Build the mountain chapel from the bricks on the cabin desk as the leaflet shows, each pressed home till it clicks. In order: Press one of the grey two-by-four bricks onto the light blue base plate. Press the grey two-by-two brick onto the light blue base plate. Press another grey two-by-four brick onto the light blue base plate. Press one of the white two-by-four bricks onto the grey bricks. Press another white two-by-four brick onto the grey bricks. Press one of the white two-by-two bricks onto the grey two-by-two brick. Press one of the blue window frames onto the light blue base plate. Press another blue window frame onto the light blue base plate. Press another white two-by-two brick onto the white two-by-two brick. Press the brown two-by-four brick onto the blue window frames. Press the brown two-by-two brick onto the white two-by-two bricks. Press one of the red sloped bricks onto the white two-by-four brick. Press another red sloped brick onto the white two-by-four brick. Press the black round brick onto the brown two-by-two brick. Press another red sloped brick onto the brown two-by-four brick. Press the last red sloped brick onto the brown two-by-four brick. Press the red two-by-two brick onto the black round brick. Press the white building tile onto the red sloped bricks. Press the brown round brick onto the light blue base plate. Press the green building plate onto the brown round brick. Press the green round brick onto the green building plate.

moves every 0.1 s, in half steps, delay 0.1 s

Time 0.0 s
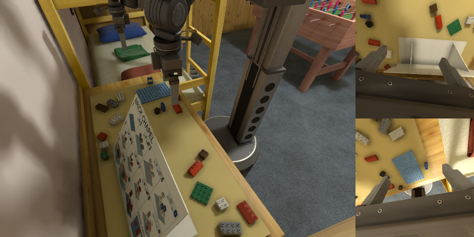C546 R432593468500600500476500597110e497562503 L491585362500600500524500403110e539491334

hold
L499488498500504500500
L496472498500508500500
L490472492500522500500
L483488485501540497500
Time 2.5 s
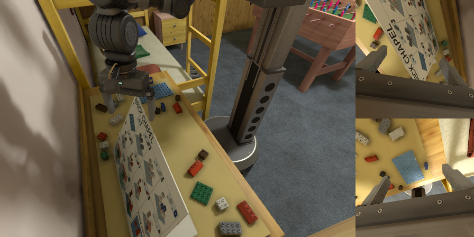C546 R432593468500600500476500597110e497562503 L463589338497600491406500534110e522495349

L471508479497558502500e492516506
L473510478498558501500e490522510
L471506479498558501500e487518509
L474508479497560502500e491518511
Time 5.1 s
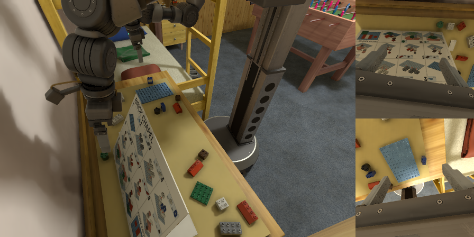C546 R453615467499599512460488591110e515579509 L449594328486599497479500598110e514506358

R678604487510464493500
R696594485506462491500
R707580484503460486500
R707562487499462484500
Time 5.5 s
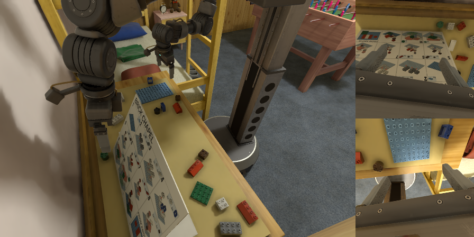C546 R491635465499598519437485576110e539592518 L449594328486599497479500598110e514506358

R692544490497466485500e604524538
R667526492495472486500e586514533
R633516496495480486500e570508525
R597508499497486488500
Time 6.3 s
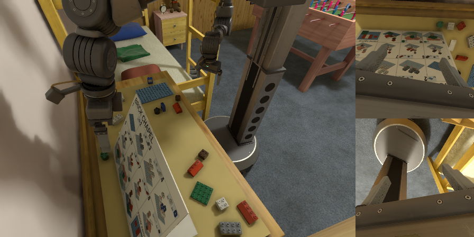C546 R539644463507598516417497555110e562595526 L449594328486599497479500598110e514506358

hold
L523498491500500500496
L548496484502502499489e546480439
L574492474502504499500e571474413
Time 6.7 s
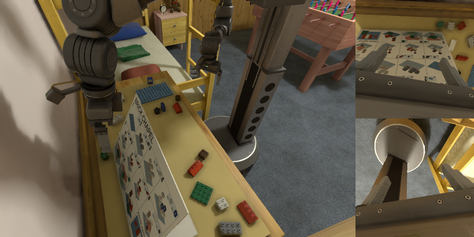C546 R538644463508598516417498555110e562595526 L452594327486599497479500598110e519504352

L591490467501506497487
L602490461501506497500
L603492466502506496493
L603490466502506496500
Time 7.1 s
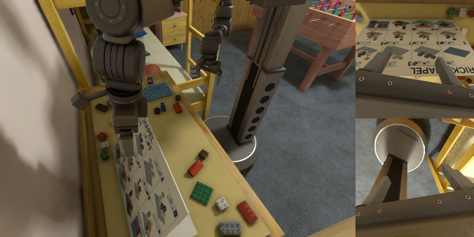C546 R538644462508598516417497555110e562595526 L471592320487599498483500599085e538499335

L600490465501506494492
L602492464501506494500
L603494463501506494493
L602506461501506494500
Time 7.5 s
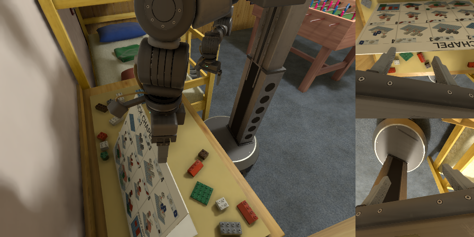C546 R538644463508598516417498555110e562595526 L492590313490600499488500599070e556496325

L598518459502506496495
L587538460502506496500
L577556457499506496496
L565572460499506496500
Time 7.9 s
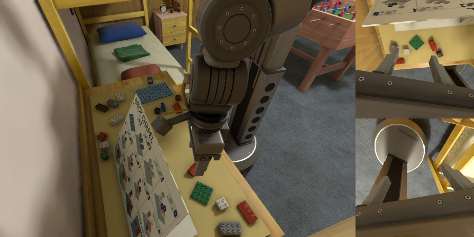C546 R538644463508598516417497555110e562595526 L510594305493600500491499600065e568498321

L559582459499506496496
L555586460499506496500
R500500500 L553584461501504497497e503554501
L552582462501504497500e501558504
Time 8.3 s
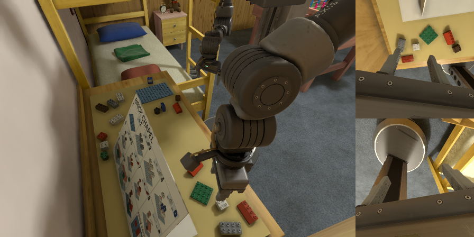C546 R538644462508598516417497555110e562595526 L524612296497600500496500600054e571509320

L552580462501506497497
L545572467498506497500
L538560471499504498500
L526542482499502498500
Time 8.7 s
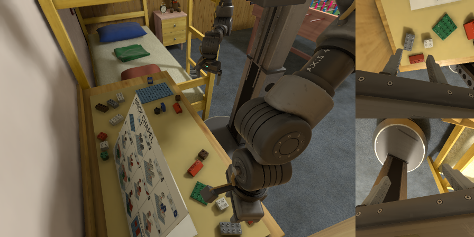C546 R538644462508598516417497555110e562595526 L533627289499600501500499600051e570517321

L518526488499502498500
L508512494
hold
hold
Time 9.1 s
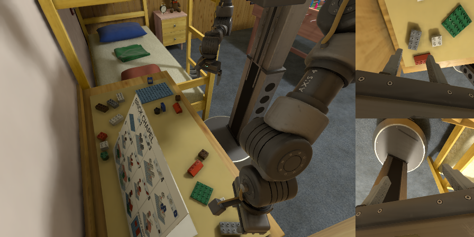C546 R538644462508598516417497555110e562595526 L537634286500600500501500600051e568522323

L500500500
R500510500e500512500 L500508500e502508499
R500526500e500528500 L500524500e502524499
R500542500e500542500 L500542500e500540500
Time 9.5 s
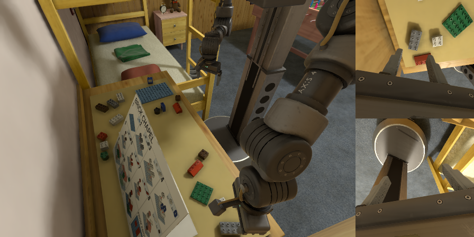C546 R538647462508598516417497555110e561598526 L537636286500600500501500600051e568525323

R500550500e499544503 L500552500e497550502
R500554500e499544503 L498556501e495552503
R498548501e501544502 L498546501e498546501
R499546503e501544502 L501544502e500544500
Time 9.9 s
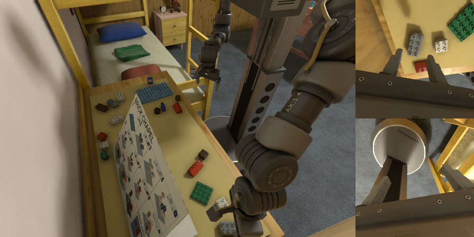C546 R538658462508598516417497555110e561607526 L537647286500600500501500600051e567535323

R501538502e501544502 L501536502e503540498
R502526499e502538499 L500524500e507528495
hold
R500500500
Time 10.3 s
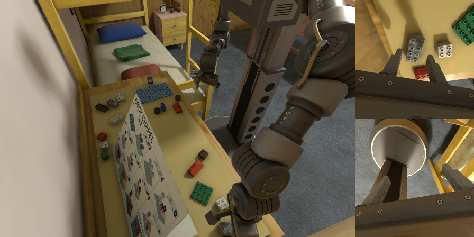C546 R538663462508598516417497555110e562614526 L537652286500600500501500600051e569541323

hold
hold
hold
L500516500
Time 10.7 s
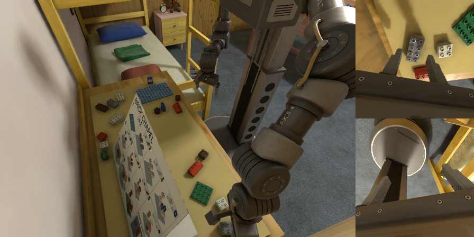C546 R538663462508598516417497555110e562614526 L537652286500600500501500600051e568541323

L500530500
L500538500
L500536500
L500530500
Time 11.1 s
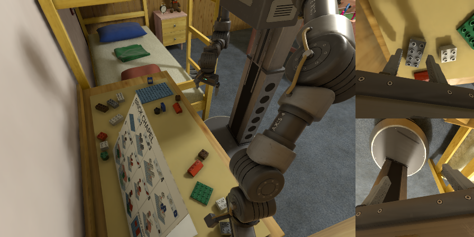C546 R538663462508598516417497555110e562614526 L537659286500600500501500600051e565547325

L498520501
L501510502
hold
hold
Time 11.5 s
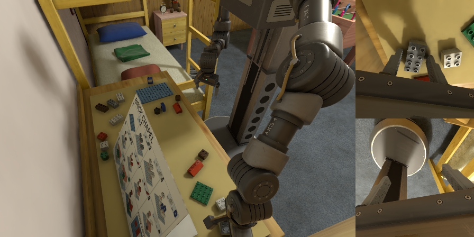C546 R538663462508598516417497555110e562614526 L537662286500600500501500600051e564550327

L500498500500500500460
L500500500500500500460
L500500500500500500460
L500500500500500500468
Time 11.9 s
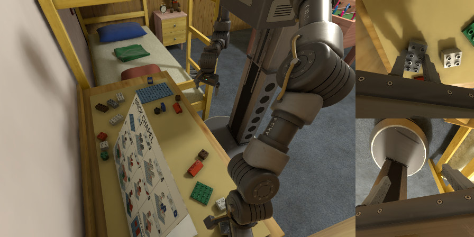C546 R538663462508598516417497555110e562614526 L537662286500600500501500600031e564550327

L500496500
L505480507
L511460516
L527446540500502500500
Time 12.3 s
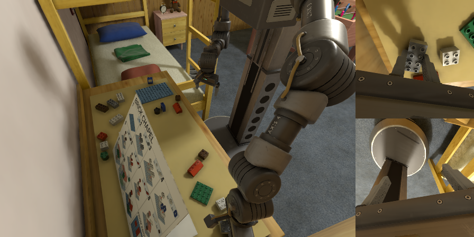C546 R538663462508598516417497555110e562614526 L538658287500600500501500600030e568545324

L540438562500504500500
L549440575
L553448580502502499500
L554460586502504499500
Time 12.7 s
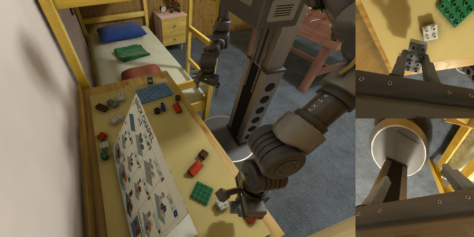C546 R538663462508598516417497555110e562614526 L547646301500600499503501600030e587531318

L556472588
L559484590503504501500
L561494592
L562498593500504500500
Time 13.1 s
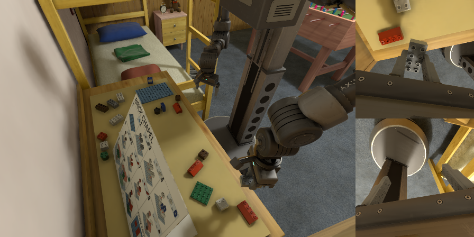C546 R538663462508598516417497555110e562614526 L559642320500600500506500600030e602527318

L558500591500504500500
L561502592
L559500590502502499500
L558500591502504499500
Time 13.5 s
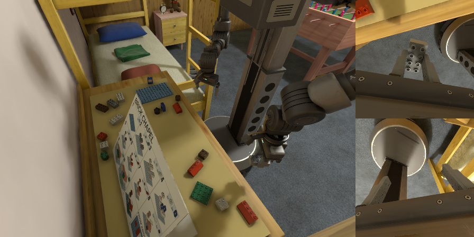C546 R538663462508598516417497555110e562614526 L572642339500600499508501600030e609526319

L556500588
L550500577501502502500
L541500564500502500500
L530500547500502500500
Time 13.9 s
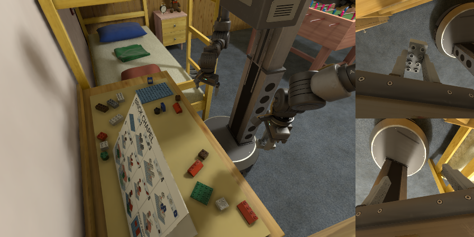C546 R538663462508598516417497555110e562614526 L581642353500600500510500600030e611527320

L520500532
L510500515
hold
hold
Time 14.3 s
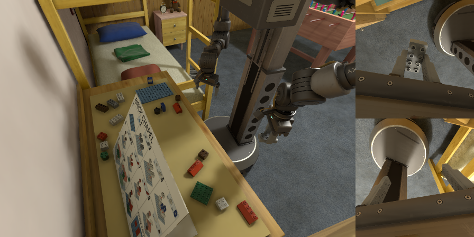C546 R538663462508598516417497555110e562614526 L585642359500600500511500599030e610528320

hold
B500500498
B500500494
B500500487
B500500480
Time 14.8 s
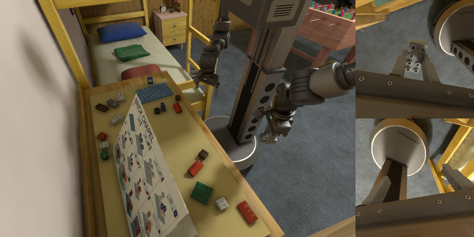C546 R538663463508598516418497557110e562614526 L583642359500600500512500599030e608528319

B500500473
B500500466
L498498501 B500500460
B500500455
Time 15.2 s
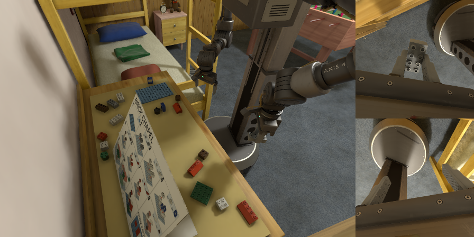C546 R537663469510598515424497565110e567614529 L571642361500600500522500598030e592528319

B500500450
R499500503 L498500501 B500500443
B500500439
B500500434
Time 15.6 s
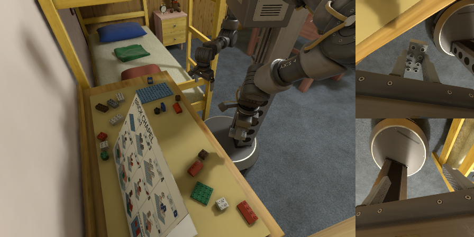C546 R536663479512598513436497577110e576614533 L551642366500600500538500592030e564528321

L500500500500502500500 B500500431
B500500426
B500500423
B500500421
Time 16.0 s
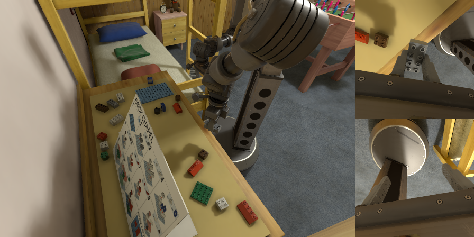C546 R537663491515598510454497589110e588614536 L527642378500600500558500581030e531528331

L499498503 B500500418
B500500417
B500500416
B500500416
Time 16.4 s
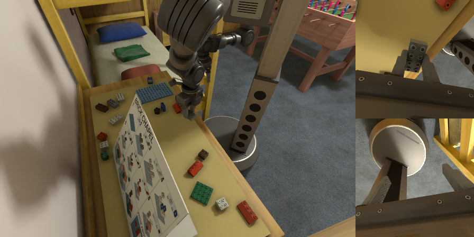C546 R542663505517598506478497597110e602614535 L503642398500600500577500564030e495528352

B500500416
B500500416
B500500418
B500500419
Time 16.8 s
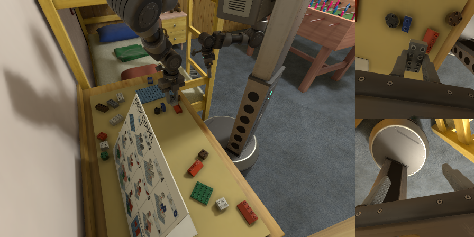C546 R549663517518598502503497600110e616614531 L486642423500600500590500543030e466528380

B500500420
B500500425
B500500428
B500500432
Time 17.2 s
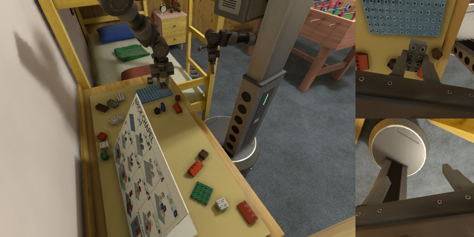C546 R558663525518598498523497597110e625614526 L476642447500600500597500523030e450528405

B500500437
L501500497 B500500441
B500500445
B500500451
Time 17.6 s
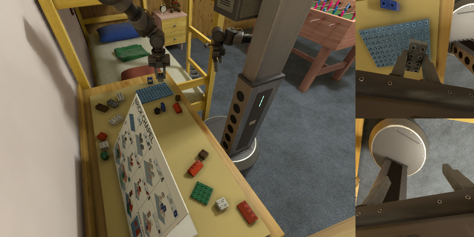C546 R568663532517598495543497590110e635614517 L472642471500600500600500503030e437528440

B500500457
B500500464
B500500470
R499500498 B500500476
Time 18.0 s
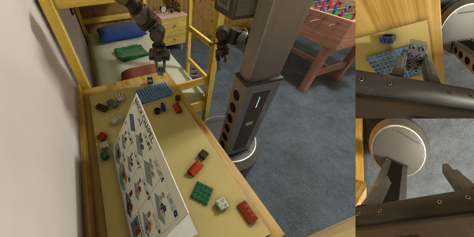C546 R575663534516598493553497585110e639614512 L472642485500600500600500491030e433528458

B500500482
L501500497500498500500 B500500490
B499500496
B493500500
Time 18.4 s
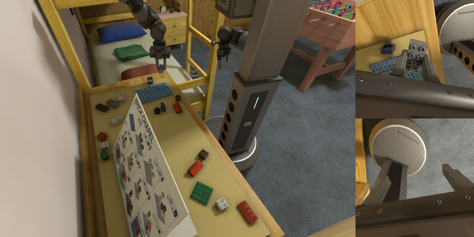C546 R576663535516598492556498583110e640614511 L472642489500600500599500488030e433528464

B482500501
B470500501
B460500500
B450500500
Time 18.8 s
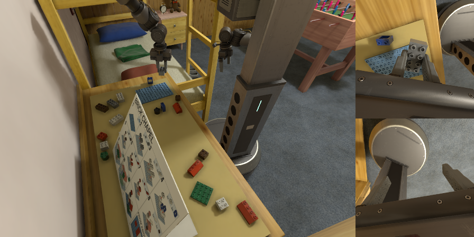C546 R579663523516598492556498583110e642614499 L475642478500600500599500488030e436528452

B443500501
B439500501
B436500500
B434500500
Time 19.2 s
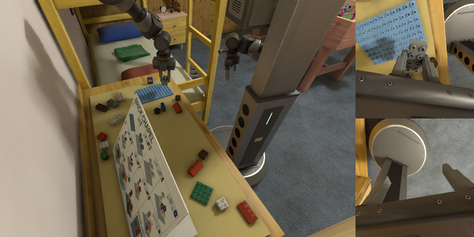C546 R585663498516598492556498583110e649614474 L481642452500600500599500489030e442528426

B437500500
B441500500
B448500500
B455500501
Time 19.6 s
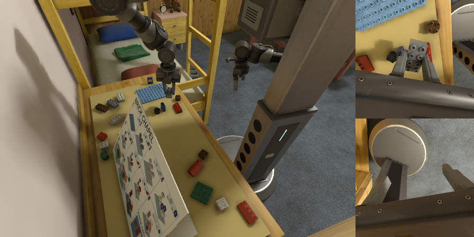C546 R591663474516598492556497583110e653614454 L487642429500600501599500489030e447528407

B466500501
B477500500
B489500500
B497500504
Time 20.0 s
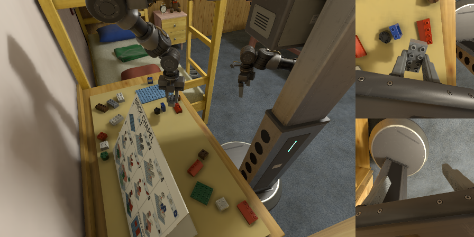C546 R594663461516598493556497583110e657614438 L490642415500600501599500489030e450528390

B501500514
B501500527
B500500539
R499498496 B500500550
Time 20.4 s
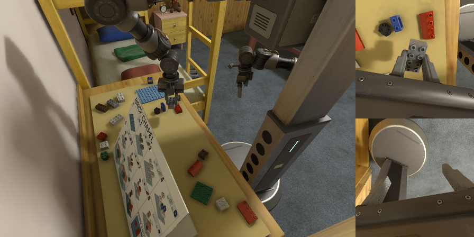C546 R590663461517598493550498587110e655614441 L489642408500600500600500496030e452528379

L501498494 B500500560
B500500567
R498500501 L500500500 B500500572
B500500575
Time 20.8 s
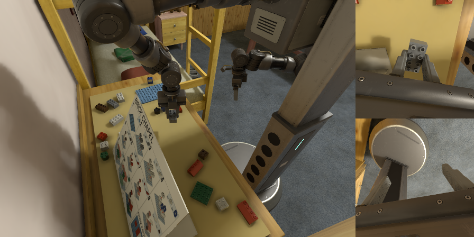C546 R579663455518598497532497595110e647614449 L492642383500600500599500516030e461528348

B500500575
B500500575
B500500571
B500500566
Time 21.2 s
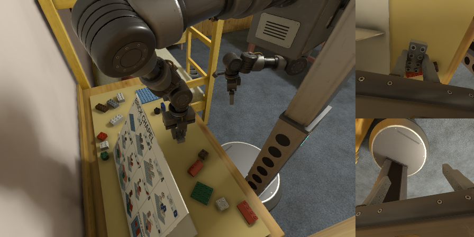C546 R569663447518598501510497599110e636614456 L500642357500600500593500537030e478527316

B500500558
B500500548
R501500502 B500500538
L499500503 B500500525
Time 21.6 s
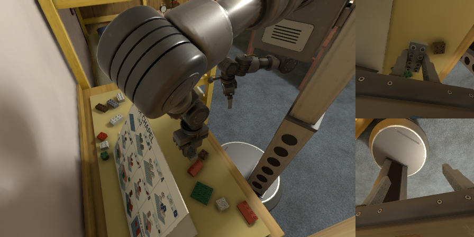C546 R564663440518598504494497600110e628614460 L509642341500600500586500551030e493527297

B500500513
R501500502 L498498504
L499498503
hold
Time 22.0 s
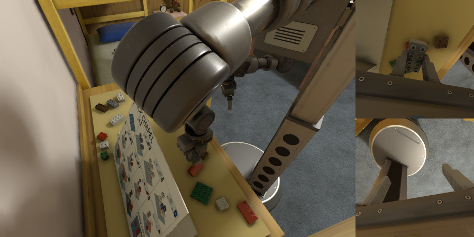C546 R563663439518598504492497600110e627614460 L510642339500600500585500553030e496528294

hold
L499500503
L491498523
L483498546
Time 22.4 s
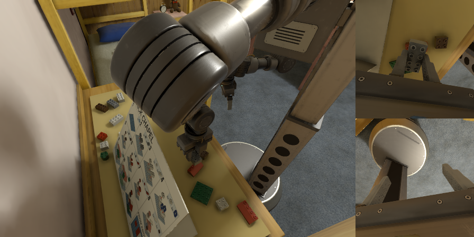C546 R563663439518598504492497600110e627614460 L510642340500600500585500553030e494528295

L473496574500502500500
L468496595
L461496606500504500500
L462498604
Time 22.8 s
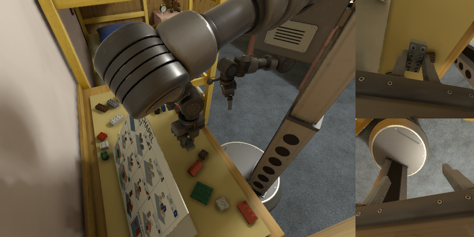C546 R563663439518598504492497600110e627614460 L503641358500600501586500552030e482535310

L464498603498502501500
L465498604498502501500
L463498605500504500500
L461498606
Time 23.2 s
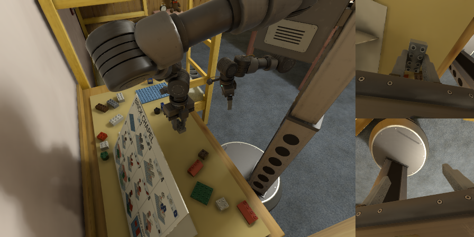C546 R563663439518598504492497600110e627614460 L496641380500600500587500550030e470540333

L463498605500502500500
L463498605500502500500
L464500603500504500500
L463500605
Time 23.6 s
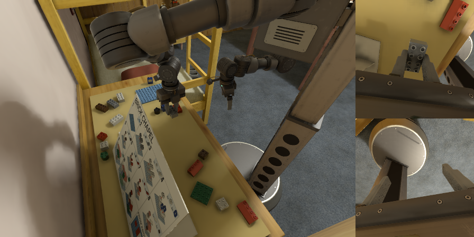C546 R563663439518598504492497600110e627614460 L489641399500600500587500549030e466541348

L464500603
L464502603501502502500
L464508603501504502500
L464516603
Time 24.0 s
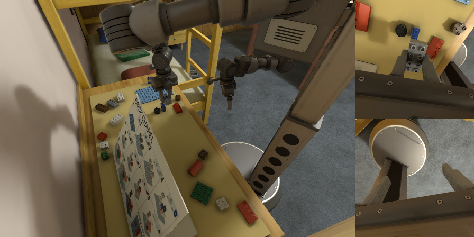C546 R563663439518598504492497600110e627614460 L480642423500600500588500547030e465543372

L464524603500502500500
L464532600500502500500
L466538596501504502500
L467542593
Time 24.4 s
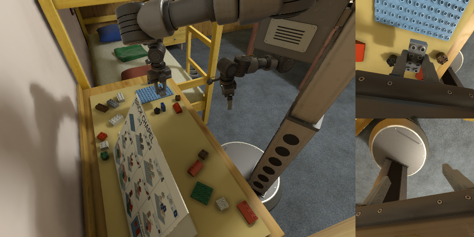C546 R563663439518598504492497600110e627614460 L473647442501600500589500545030e468545387

L472540580501502502500
L475534566
L484526537
L492520517
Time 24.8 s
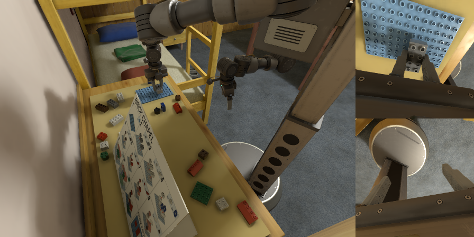C546 R563663439518598504492497600110e627614460 L468655457500600500590500544030e476551406

L497516502
L499512498
hold
hold
